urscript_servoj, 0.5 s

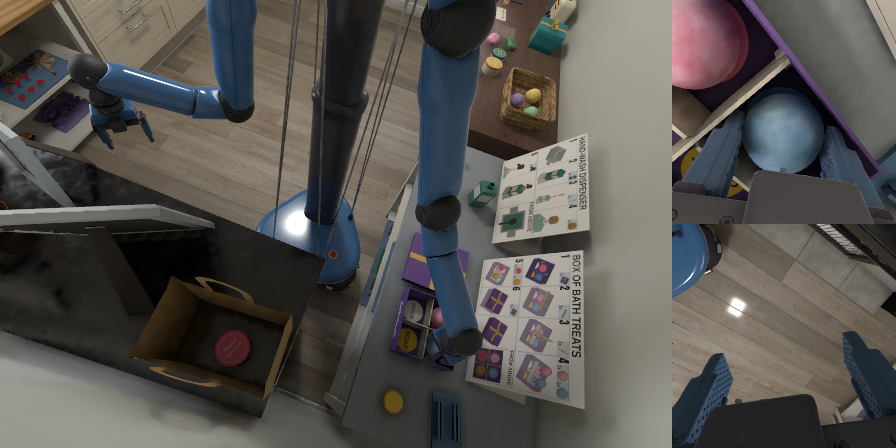R joints 60 -2 118 0 -113 -103, 251 -511 243, 3 -5 -100, 68 -73 6, 94. L joints 39 28 40 -7 -64 95, 450 553 44, -2 13 -99, 75 65 7, 64. Torso joints 817. Base. Camera 651 167 1003, -44 -4 -90, -33 94 12
servoj([1.0490, -0.0293, 2.0616, 0.0035, -1.9718, -1.7992]) # right
rq_move(0) # right
servoj([0.6892, 0.4943, 0.6913, -0.1251, -1.1219, 1.6503]) # left
rq_move(81) # left
set_torso([0.817])
set_base([0.000, 0.000, 0.0000])

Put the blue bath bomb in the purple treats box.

servoj([0.6889, 0.4935, 0.6914, -0.1249, -1.1215, 1.6507]) # left
rq_move(40) # left
set_base([0.000, 0.000, -0.0001])
